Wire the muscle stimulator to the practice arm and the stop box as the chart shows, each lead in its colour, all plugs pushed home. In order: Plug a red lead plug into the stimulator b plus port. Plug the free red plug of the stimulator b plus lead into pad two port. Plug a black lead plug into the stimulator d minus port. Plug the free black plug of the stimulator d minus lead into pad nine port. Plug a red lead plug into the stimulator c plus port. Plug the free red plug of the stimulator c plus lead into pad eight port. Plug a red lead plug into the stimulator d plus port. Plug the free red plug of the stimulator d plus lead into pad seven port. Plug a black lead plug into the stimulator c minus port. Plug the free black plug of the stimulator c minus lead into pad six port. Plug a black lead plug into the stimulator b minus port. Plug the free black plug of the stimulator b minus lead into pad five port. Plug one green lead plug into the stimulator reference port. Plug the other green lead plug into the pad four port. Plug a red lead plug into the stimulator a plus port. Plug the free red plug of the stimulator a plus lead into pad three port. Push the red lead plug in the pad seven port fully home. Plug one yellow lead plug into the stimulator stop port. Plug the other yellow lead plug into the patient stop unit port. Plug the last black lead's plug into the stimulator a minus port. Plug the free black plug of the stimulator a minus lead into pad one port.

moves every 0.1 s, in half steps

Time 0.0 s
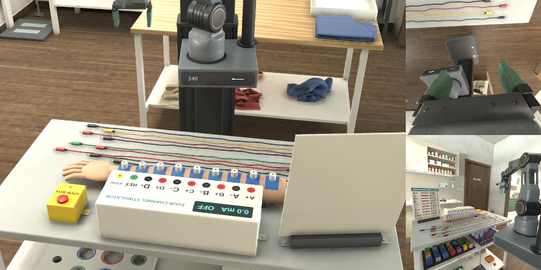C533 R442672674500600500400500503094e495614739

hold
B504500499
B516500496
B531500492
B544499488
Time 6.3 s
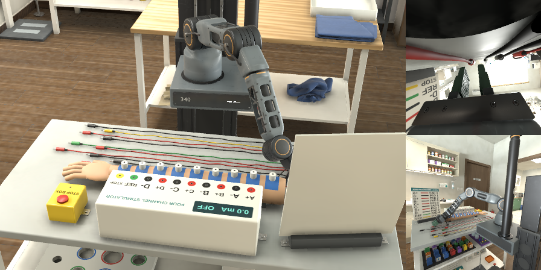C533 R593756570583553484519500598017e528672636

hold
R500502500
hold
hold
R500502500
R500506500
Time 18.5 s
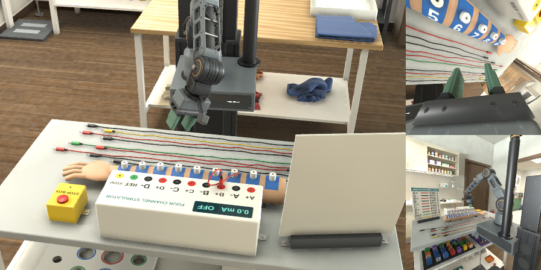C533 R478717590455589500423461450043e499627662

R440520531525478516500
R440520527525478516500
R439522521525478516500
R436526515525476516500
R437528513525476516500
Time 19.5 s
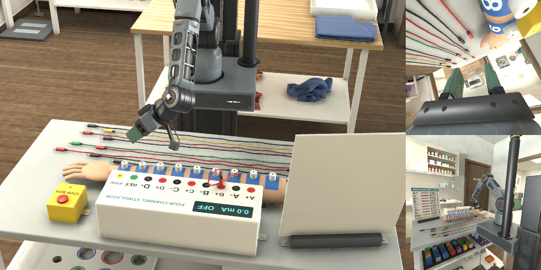C533 R444731599428568513464479409043e490637651

R446540503525478516500
R450544503523478516500
R458544503521478515500
R470542503521480513500
R480536502514486510500
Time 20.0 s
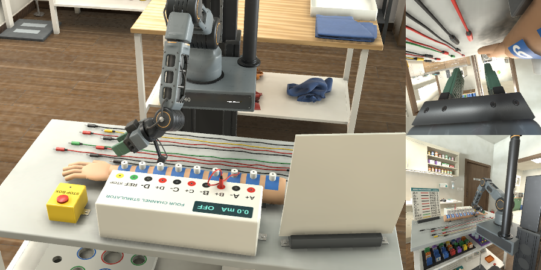C533 R432743600417555511485497401043e484647643

R486532500507492505500
R490522502
R496510501
R500502500500500500500
hold
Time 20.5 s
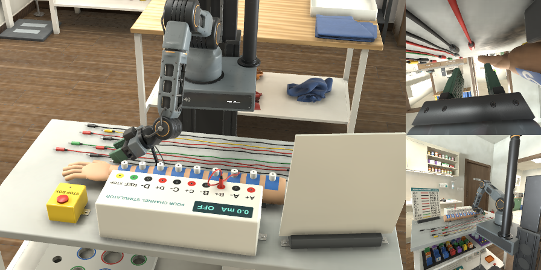C533 R430748600416553510488500401043e483651641

hold
hold
R499514496500498500476
R496530490500496500500
R494540491500496500500
R497540496500496500500
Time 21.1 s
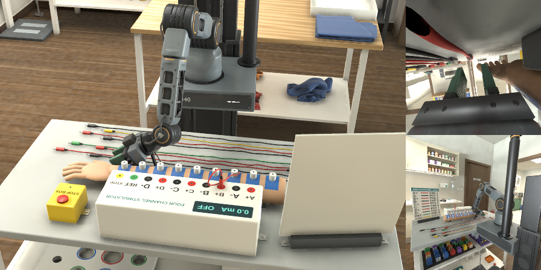C533 R429754599416553508491500400027e482655639

R500534500
R500524498
hold
hold
R500502502500500500480
hold
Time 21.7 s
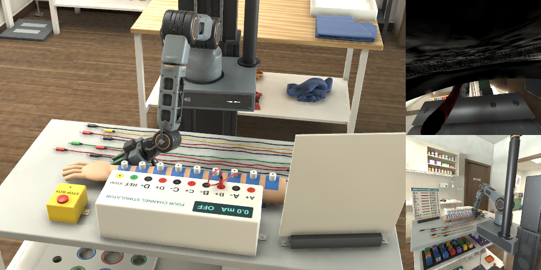C533 R429758599415553507491499400020e482659637

hold
hold
hold
hold
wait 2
R510482500500500498500
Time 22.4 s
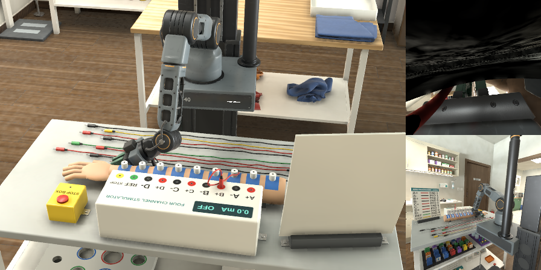C533 R429758599415553507491500400010e482659637

R524460498497504494500
R536442496488512490500
R540440495481518483500
R546440494478520479500
R550442493478522478500
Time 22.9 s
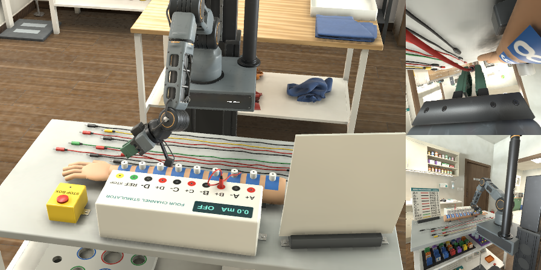C533 R440743597424565509478487403010e487646644

R555446492478522478500
R559450492478522478500
R563452489478522479500
R565456489478522479500
R567460488476522478500
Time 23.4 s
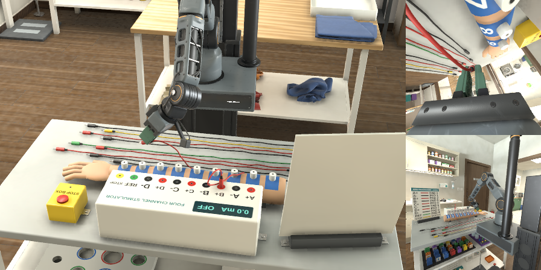C533 R457730595440580507456474414010e493634653

R569464488476522478500
R571468486478522478500
R574470485478522478500
R574472485478522478500
R574472485478522478500
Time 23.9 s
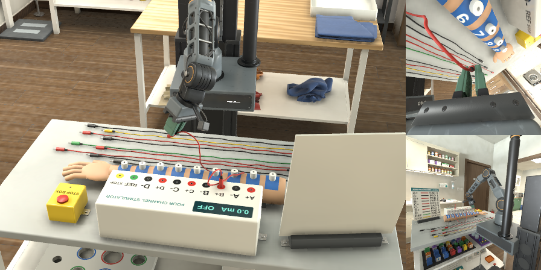C533 R476721591459591498434469432010e498628661

R574474483478522478500
R576476481476522480500
R575478479476522480500
R575480479478520478500
R575480477478520478500
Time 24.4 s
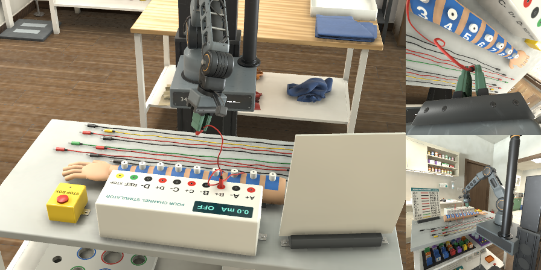C533 R495716586474596486418470451010e502625666

R575480475476520478500
R576484470476522478500
R574488469478522478500
R573494465478520479500
R572498461476520480500
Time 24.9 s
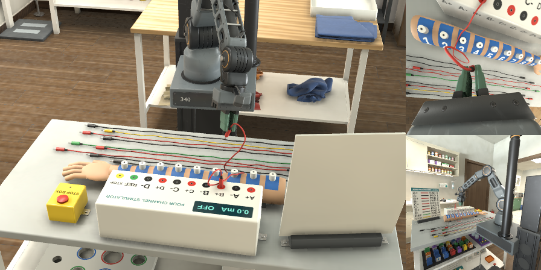C533 R517712577489594468404481477010e507625666

R570504457476520478500
R565512456476520478500
R557528457478522478500
R548538459478520479500
R531548468483514487500
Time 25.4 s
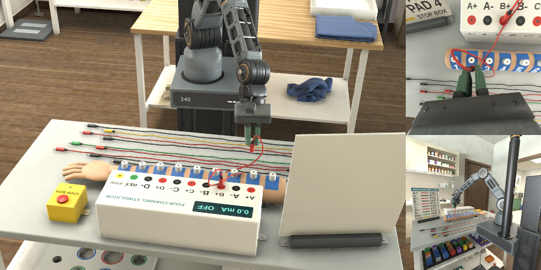C533 R533718566499587450400498498010e512630660

R515548479490506492500
R504538487495502497500
R499526492
hold
hold
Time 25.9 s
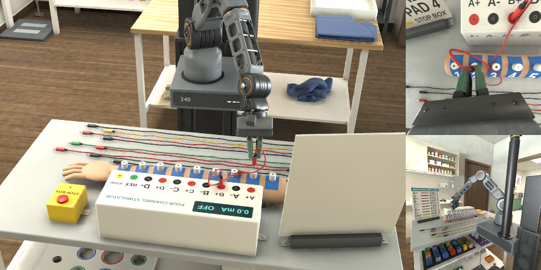C533 R534726563500585447400500500010e514634655

hold
hold
hold
R500504500
R498508500
R498510500
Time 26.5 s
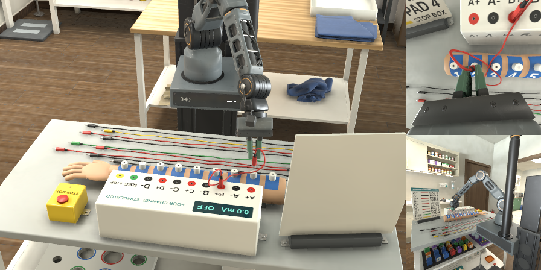C533 R534726563500585447400500500010e514634655

R498510500
R500512500
R500512500
R500512500
R500510502
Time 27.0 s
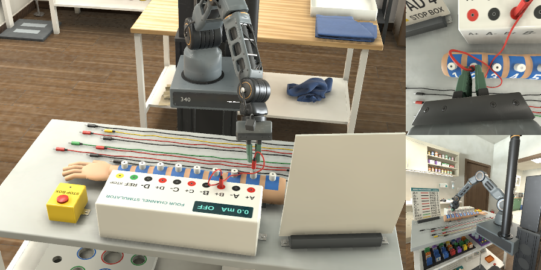C533 R534729563500585447400500500010e514636654

R500512502
R498516502
R498516502
R498518500
R498518500
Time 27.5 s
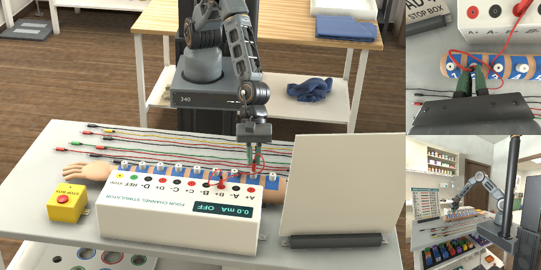C533 R534731563500584446400500500010e515636653

R498522500
R498526502
R498528502
R498526502
R498530502
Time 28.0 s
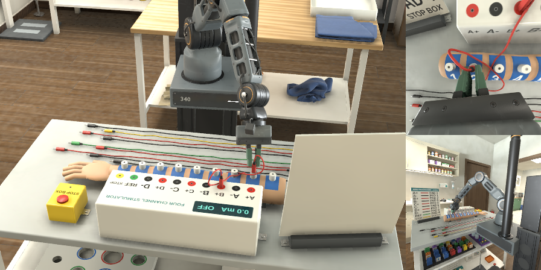C533 R534733563500584445400500500011e515637652

R498532502
R500500500502500500500
hold
hold
hold
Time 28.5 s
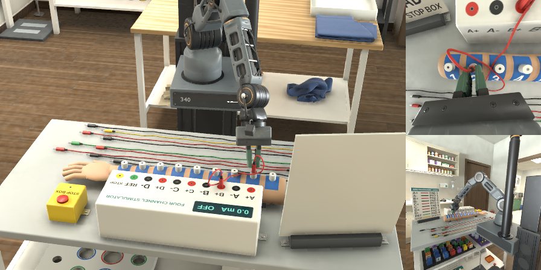C533 R534734563501584446400501500010e515637652

hold
hold
R498500502504500501500
hold
hold
